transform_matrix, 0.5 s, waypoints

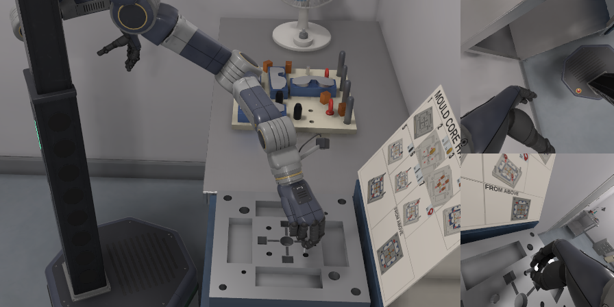R 291 -701 99, 0 -3 -100, 10 -99 3, 2, tips 15 39 124, 24 57 125, 6 55 125, -10 43 56, -22 42 51. L 116 257 63, -67 14 -73, -75 -9 66, 96, tips 15 12 123, 21 -106 124, 4 -106 125, -13 -107 122, -28 -104 102. Base. Camera -244 -1524 1087, 31 72 -62, 92 -39 1
right matrix: 0.995 0.099 -0.002 0.291 0.099 -0.995 -0.032 -0.701 -0.005 0.031 -0.999 0.099; gripper: 0.002; thumb: 0.015 0.039 0.124; index: 0.024 0.057 0.125; middle: 0.006 0.055 0.125; ring: -0.010 0.043 0.056; little: -0.022 0.042 0.051
left matrix: -0.023 -0.745 -0.666 0.116 -0.986 -0.092 0.138 0.257 -0.164 0.660 -0.733 0.063; gripper: 0.096; thumb: 0.015 0.012 0.123; index: 0.021 -0.106 0.124; middle: 0.004 -0.106 0.125; ring: -0.013 -0.107 0.122; little: -0.028 -0.104 0.102
base: 0.000 0.000 0.000

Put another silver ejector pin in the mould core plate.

right matrix: 0.995 0.098 -0.010 0.290 0.098 -0.994 -0.040 -0.701 -0.013 0.039 -0.999 0.090; gripper: 0.000; thumb: 0.016 0.048 0.121; index: 0.022 0.050 0.122; middle: 0.006 0.053 0.124; ring: -0.011 0.043 0.056
left matrix: -0.023 -0.746 -0.666 0.116 -0.986 -0.092 0.137 0.257 -0.163 0.660 -0.733 0.063
